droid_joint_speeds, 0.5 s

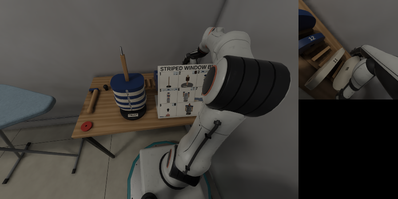R joints 27 8 94 -4 54 -56, 615 -246 94, -8 -22 -97, 99 9 -10, 136, tips 21 -24 171, 32 169 167, 6 160 175, -21 180 159, -46 152 143. Torso joints 195. Base. Camera 18 146 538, 64 -8 -77, -13 -99 0

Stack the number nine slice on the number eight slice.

[-0.15, -0.19, -0.25, -0.44, 0.27, 0.64, 0.00, 0.000, 0.000, 0.000, 0.000, 0.000, 0.000, 0.000, 0.000, 0.000, 0.000, 0.000, 0.000, 0.000, 0.000, 0.000, 0.000, 0.000, 0.000, 0.000]
